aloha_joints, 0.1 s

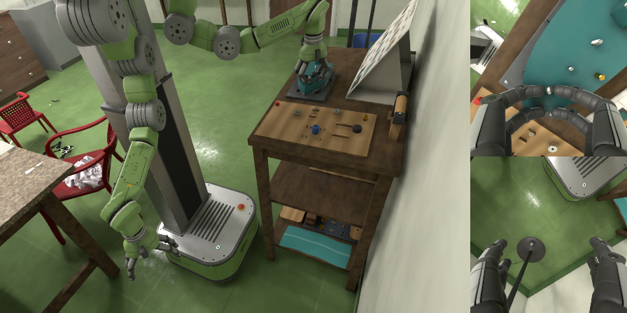R joints 68 -37 43 75 150 98 30, 175 -430 690, 0 0 -100, 60 80 0, 126, tips 18 -74 147, 18 74 147, -18 74 147, -18 -74 147. L joints 23 -27 78 59 124 143 -39, 429 347 915, 0 0 -100, 76 65 0, 13, tips 19 14 131, 18 -14 130, -18 -12 130, -18 12 130. Torso joints 734. Base. Camera 692 -651 1483, -42 61 -67, 88 45 -14
[0.407, -0.463, 1.361, 1.032, 2.166, 2.489, -0.673, 0.10, 0.019, 0.014, 0.131, 0.018, -0.014, 0.130, -0.018, -0.012, 0.130, -0.018, 0.012, 0.130, 1.183, -0.641, 0.755, 1.306, 2.622, 1.706, 0.516, 1.00, 0.018, -0.074, 0.147, 0.018, 0.074, 0.147, -0.018, 0.074, 0.147, -0.018, -0.074, 0.147, 0.734, 0.000, 0.000, 0.000]

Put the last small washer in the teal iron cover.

[0.404, -0.469, 1.395, 1.018, 2.139, 2.523, -0.679, 0.12, 0.019, 0.016, 0.131, 0.018, -0.016, 0.130, -0.018, -0.016, 0.131, -0.018, 0.016, 0.131, 1.183, -0.640, 0.755, 1.305, 2.622, 1.706, 0.515, 1.00, 0.018, -0.074, 0.147, 0.018, 0.074, 0.147, -0.018, 0.074, 0.147, -0.018, -0.074, 0.147, 0.734, 0.000, 0.000, 0.000]
